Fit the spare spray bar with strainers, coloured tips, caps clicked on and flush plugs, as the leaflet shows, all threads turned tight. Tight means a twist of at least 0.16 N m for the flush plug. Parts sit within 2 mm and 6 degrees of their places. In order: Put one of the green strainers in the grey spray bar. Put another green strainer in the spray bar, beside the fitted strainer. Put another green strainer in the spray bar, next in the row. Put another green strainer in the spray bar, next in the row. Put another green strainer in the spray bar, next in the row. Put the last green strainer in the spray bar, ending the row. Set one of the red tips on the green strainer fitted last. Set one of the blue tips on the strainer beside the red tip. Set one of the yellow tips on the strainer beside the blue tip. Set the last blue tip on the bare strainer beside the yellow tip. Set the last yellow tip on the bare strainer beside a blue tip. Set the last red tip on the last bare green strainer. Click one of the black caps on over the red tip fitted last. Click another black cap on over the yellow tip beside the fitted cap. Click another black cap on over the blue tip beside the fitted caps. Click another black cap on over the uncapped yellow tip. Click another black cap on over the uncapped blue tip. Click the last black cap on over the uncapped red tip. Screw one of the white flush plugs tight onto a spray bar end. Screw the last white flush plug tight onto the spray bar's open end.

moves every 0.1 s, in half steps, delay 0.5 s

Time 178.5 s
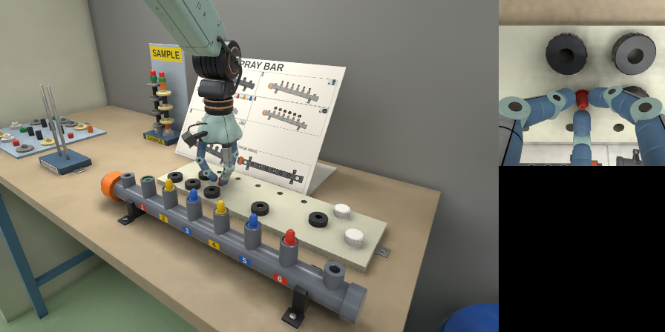C526 R487579402500600500459500591013t500485646i513507647m488507647e456468337

Ri494497496
Rt500504498
Rm505497497
hold
hold
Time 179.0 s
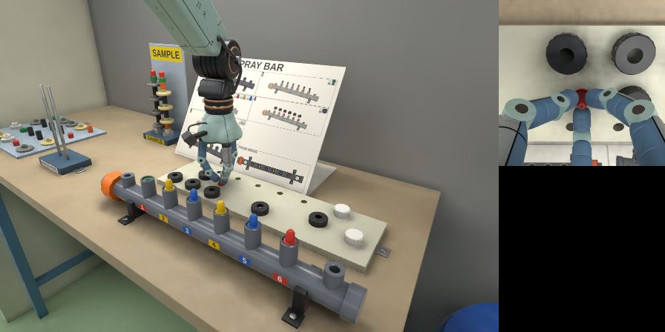C526 R487579402500600500459500591008t500487647i511506647m490506647e456468337

R500482500
R496464496
R476450480
R456444462
R441444449
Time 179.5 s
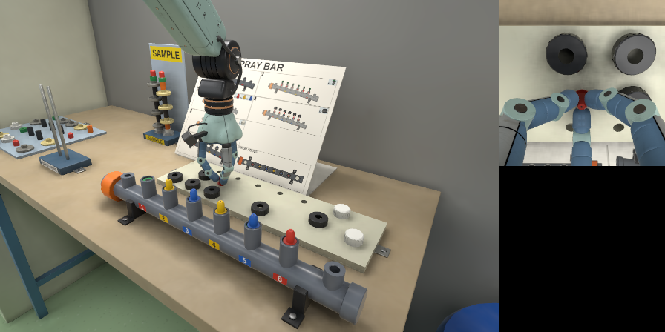C526 R487579402500600500459500591008t500488647i510506647m490505646e456468337

R434448442
R430448440
R430450440
R432460442
R432470442
